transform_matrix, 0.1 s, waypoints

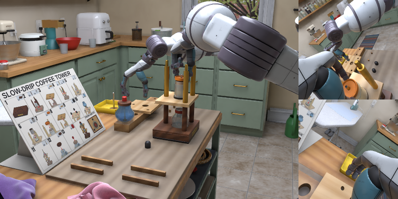R 944 30 113, -7 -1 -100, 99 10 -7, 77, tips 22 9 153, 34 106 155, 9 107 154. L 653 162 260, 2 0 -100, -86 51 -1, 30, tips 22 -23 153, 22 -91 155, 9 -56 79. Base. Camera 158 1355 559, 45 -84 -30, -88 -47 0
right matrix: -0.100 0.992 -0.074 0.944 0.995 0.099 -0.010 0.030 -0.002 -0.074 -0.997 0.113; gripper: 0.077; thumb: 0.022 0.009 0.153; index: 0.034 0.106 0.155; middle: 0.009 0.107 0.154
left matrix: -0.510 -0.860 0.018 0.653 -0.860 0.510 0.003 0.162 -0.012 -0.014 -1.000 0.260; gripper: 0.030; thumb: 0.022 -0.023 0.153; index: 0.022 -0.091 0.155; middle: 0.009 -0.056 0.079
base: 0.000 0.000 0.000

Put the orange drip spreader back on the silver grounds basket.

left matrix: -0.509 -0.860 0.019 0.653 -0.860 0.510 0.002 0.162 -0.012 -0.015 -1.000 0.255; gripper: 0.014; thumb: 0.022 -0.033 0.152; index: 0.023 -0.082 0.154
